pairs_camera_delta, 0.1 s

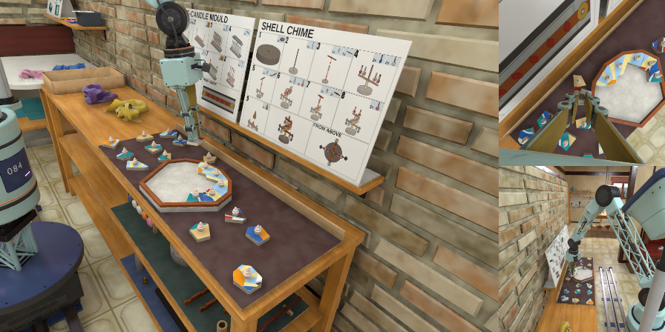R -182 -112 1022, 9 88 46, -23 47 -86, 15. Base. Camera 522, 7 -88 -48

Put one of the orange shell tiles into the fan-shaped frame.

position x=+8 y=+10 z=-17 rotation rx=-1.5 ry=+13.7 rz=+7.8 grip=-15 | base forward=+0 left=+0 turn_left=+0.0
